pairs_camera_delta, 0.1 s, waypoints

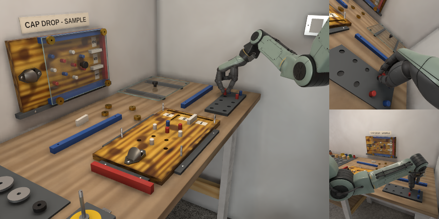R 283 -95 1277, -1 92 39, -89 -19 42, 3, tips 20 45 148, 31 65 150, 8 68 150, -14 49 76. Base. Camera 455, 0 -92 -39

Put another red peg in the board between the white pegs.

position x=-10 y=-24 z=-21 rotation rx=-0.1 ry=+0.0 rz=+0.0 grip=-3 thumb thumb_x=+1 thumb_y=+11 thumb_z=-4 index index_x=-1 index_y=-5 index_z=-2 middle middle_x=+0 middle_y=-6 middle_z=-3 ring ring_x=+0 ring_y=+0 ring_z=-2 | base forward=+1 left=+0 turn_left=+0.0
